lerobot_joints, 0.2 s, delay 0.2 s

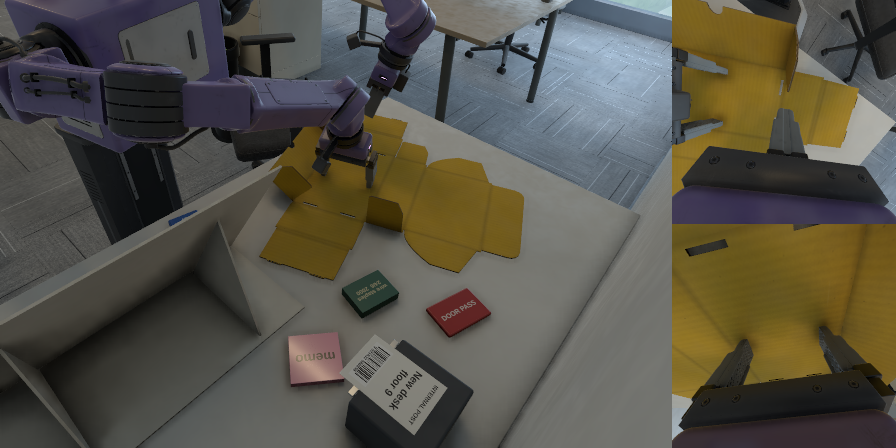R joints 103 7 68 84 -47 -66 -12, 475 100 18, -4 29 -96, -99 -13 0, 93. L joints 142 30 26 100 -9 -88 62, 458 230 105, -28 -4 -96, -15 99 0, 0. Torso joints 647. Base. Camera 775 -586 596, -30 65 -70, 88 47 5
{"right_j1.pos": 102.9, "right_j2.pos": 7.0, "right_j3.pos": 67.5, "right_j4.pos": 83.7, "right_j5.pos": -47.3, "right_j6.pos": -65.7, "right_j7.pos": -12.1, "right_grip.pos": 99, "left_j1.pos": 142.0, "left_j2.pos": 30.4, "left_j3.pos": 26.2, "left_j4.pos": 99.8, "left_j5.pos": -9.5, "left_j6.pos": -87.6, "left_j7.pos": 61.7, "left_grip.pos": 0, "t1.pos": 647.3, "forward.pos": 0.0, "left.pos": 0.0, "turn_left.pos": 0.0}

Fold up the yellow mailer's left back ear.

{"right_j1.pos": 101.8, "right_j2.pos": 6.6, "right_j3.pos": 67.1, "right_j4.pos": 83.1, "right_j5.pos": -48.0, "right_j6.pos": -65.2, "right_j7.pos": -12.8, "right_grip.pos": 100, "left_j1.pos": 138.1, "left_j2.pos": 37.2, "left_j3.pos": 21.4, "left_j4.pos": 96.9, "left_j5.pos": -38.0, "left_j6.pos": -62.6, "left_j7.pos": 51.8, "left_grip.pos": 0, "t1.pos": 647.1, "forward.pos": 0.2, "left.pos": 0.0, "turn_left.pos": 0.0}
